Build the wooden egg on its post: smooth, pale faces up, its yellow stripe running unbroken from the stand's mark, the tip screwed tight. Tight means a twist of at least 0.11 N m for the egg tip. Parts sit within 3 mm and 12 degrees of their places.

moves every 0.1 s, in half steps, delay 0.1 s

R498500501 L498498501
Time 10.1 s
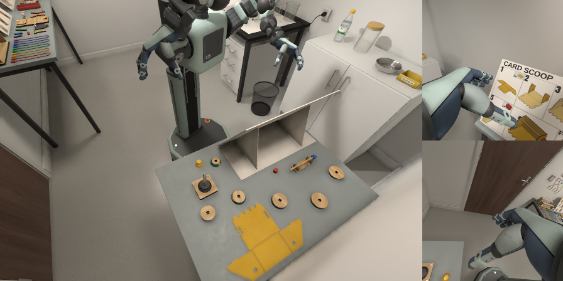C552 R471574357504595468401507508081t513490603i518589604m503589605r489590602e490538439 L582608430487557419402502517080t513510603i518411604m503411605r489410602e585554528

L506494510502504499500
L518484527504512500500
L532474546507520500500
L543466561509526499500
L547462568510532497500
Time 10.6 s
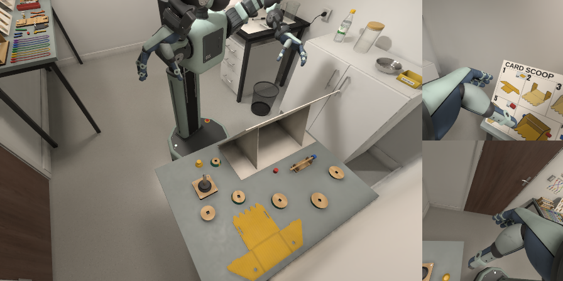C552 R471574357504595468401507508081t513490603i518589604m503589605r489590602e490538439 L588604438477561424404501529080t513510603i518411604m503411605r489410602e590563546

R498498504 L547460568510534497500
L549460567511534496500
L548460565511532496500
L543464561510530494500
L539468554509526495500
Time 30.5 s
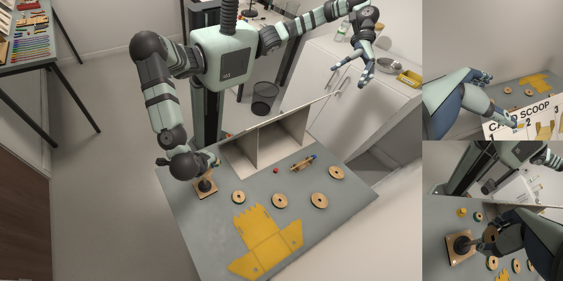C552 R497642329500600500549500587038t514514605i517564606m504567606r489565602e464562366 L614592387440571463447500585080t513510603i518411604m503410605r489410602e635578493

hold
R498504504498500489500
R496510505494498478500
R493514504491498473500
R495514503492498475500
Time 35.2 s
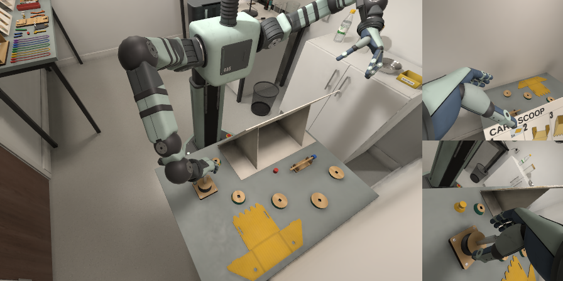C552 R497651330501600500568500574063t513501605i517577606m503577605r489577603e458560362 L614580387440571463447500585080t513510603i518411604m503410605r489410602e635567493

R498456501e502458499 L498454501e501456497
R500456500e501460497 L498456501e501456497
R499458503e502460499 L499458503e501456497
R499458503e502460496 L499460503e502458499
R499468503e504466495 L499468503e502462499
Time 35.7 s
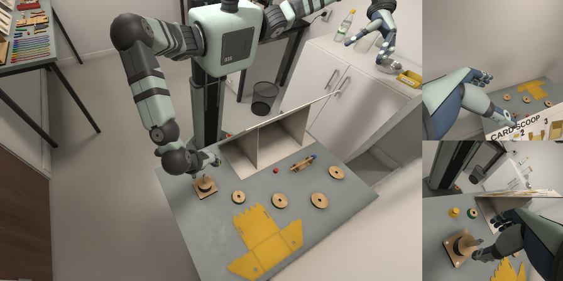C552 R497640330501600500568500574063t513501605i517577606m503577605r489577603e458549362 L614568387440571463447500585080t513510603i518411604m503410605r489410602e635555493

Re504484495
hold
hold
hold
L498496504
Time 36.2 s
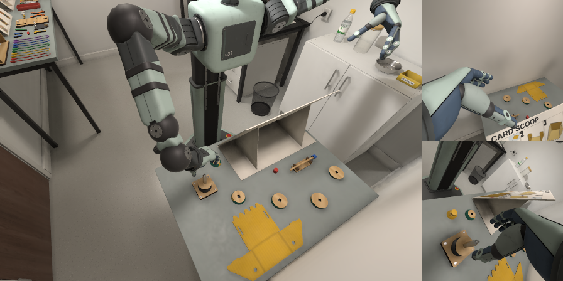C552 R497638329501600500568500574063t513501605i517577606m503577605r489577603e458547362 L614567387440571463447500585080t513510603i518411604m503410605r489410602e635553493

hold
Li499500500m500504500r500501500
Li498500500m500524497r500515501
Li496500500m501545480r500540492
Li496500500m501545466r502553468
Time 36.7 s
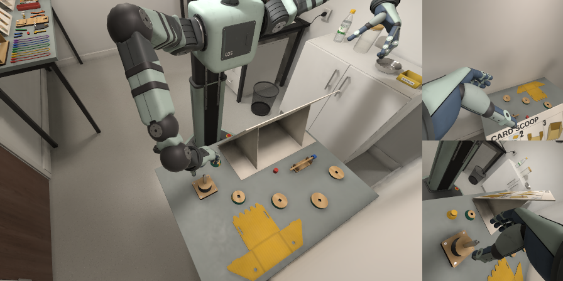C552 R497638330501600500568500574063t513501605i517577606m503577605r489577603e458547362 L614567387440571463447500585074t513510603i516411604m504435601r489427603e635553493

Lm501528462r502539454
Lm501510476
hold
Lm500501496r500500495
L500502500t500499500i500502500m500500498
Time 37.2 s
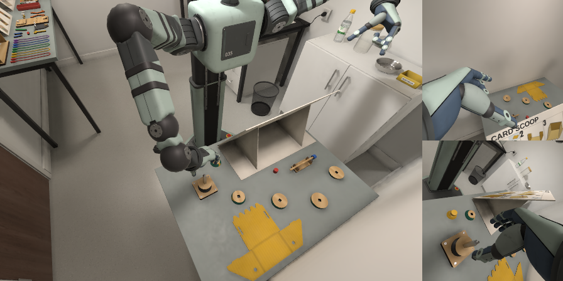C552 R497638330501600500568500574063t513501605i517577606m503577605r489577603e458547362 L614567387440571463447500585060t513511603i513412604m505463563r491466557e635553493

L505520492t500496501i500505501
L513544483500498500500t500495501i500505501
L520568474500496500500t500493501i500503500
L525582467500496500500t500490502i500503501r500500499
L527592463500496500500t500499500i500494498
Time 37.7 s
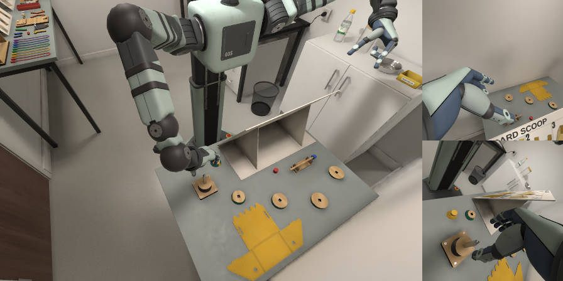C552 R497638330501600500568500574063t513501605i517577606m503577605r489577603e458547362 L618580382440571462446500584047t513503605i513423607m505463562r491466556e637556491

L526594461500496500500t500499500i500496498
L524594462499494498500t500493501i500503501m500500499
L525592464499494498500t500501500i500499500m500500501
L527592463t500498500i500503500m500500501
L527592463500496500500t500490500i500512500m500500498r500500498
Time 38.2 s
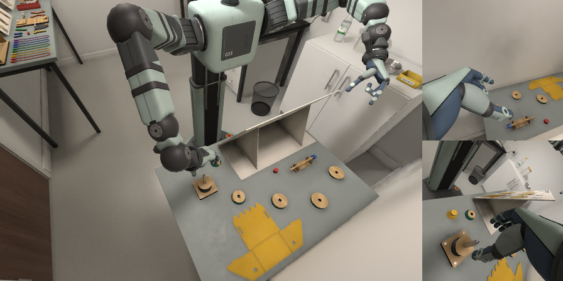C552 R497638330501600500568500574063t513501605i517577606m503577605r489577603e458547362 L625605371442571460443500582045t513500605i513420606m505463563r491466555e640561482

L527594463500494500500t501479500i501522500
R498498501 L528594460499494498500t500504499i500495499m500501500r500500501
L527594463499494498500m500500502
L527592463t499515499e502542441
L527592463500496500500i499495499
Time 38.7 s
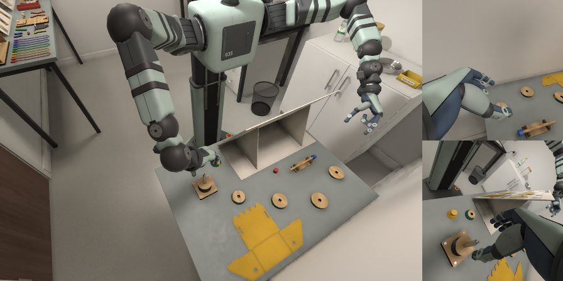C552 R497638329501600500568500574063t513501605i517577606m503577605r489577603e458546362 L632630361444572458440500580044t513499605i513421606m505463562r491466555e641568468

L526594461500494500500
L523594463499494498500
L519594466499494498500
L513592467
L506592466500496500500
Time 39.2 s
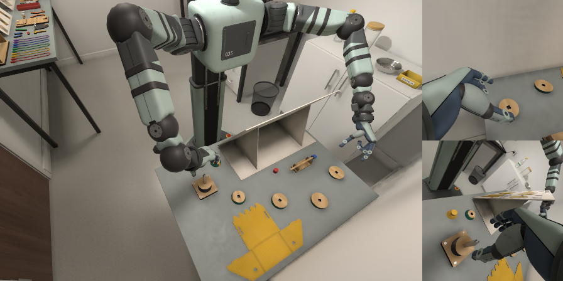C552 R497638329501600500568500574063t513501605i517577606m503577605r489577603e458546362 L638656351446572456437500578048t512502605i512420605m505463563r491466556e638583451

L496576474500496500500
L491558484499496498500
L491528493
L495508499
hold
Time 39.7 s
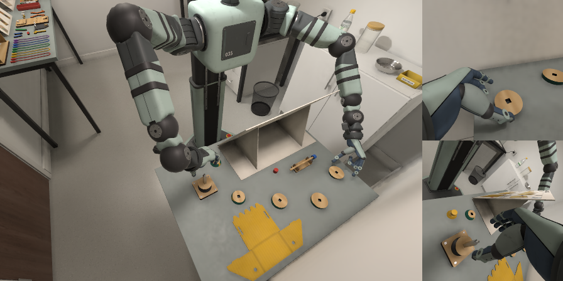C552 R497638329501600500568500574063t513501605i517577606m503577605r489577603e458546362 L637668347447572455435500576048t512502605i512420605m505463563r491466556e633592444

hold
hold
L499498503
hold
L500496504
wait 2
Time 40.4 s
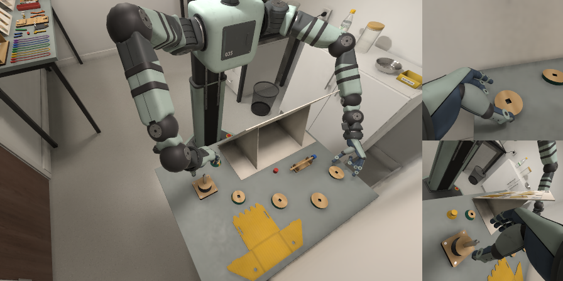C552 R497638329501600500568500574063t513501605i517577606m503577605r489577603e458546362 L637668347447572455435500576048t512502605i512420605m505463563r491466556e633592444

L499498503
hold
R498498501504506502500
R494494494510518506500
R488492488516530507500
R486492485521538508500
R485492483524544509500
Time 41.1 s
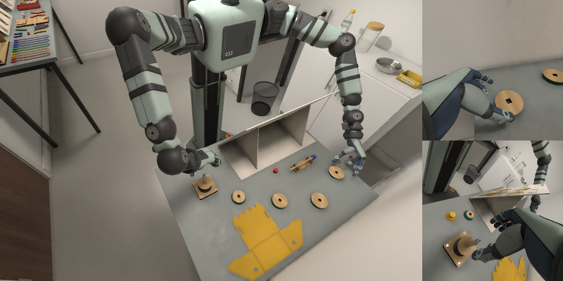C552 R495637328498600509578497562063t513501605i517577606m503577605r489577603e455550361 L637668347447572455435500576048t512502605i512420605m505463563r491466556e633592444

R483490480527550510500
R481488479528552509500
R480490477532554507500
R480490477532554507500
R478490478531554505500
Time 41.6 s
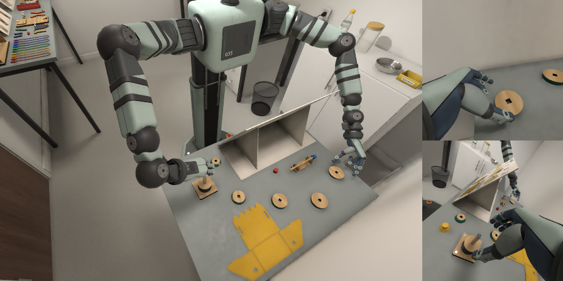C552 R491635322500593536598492519063t513501605i517577606m503577605r489577603e447559360 L637668347447572455435500576048t512502605i512420605m505463563r491466556e633592444

R479490480532552502500
R479490480532552502500
R480490482531552501500
R482492485528548500500
R483492487524542497500
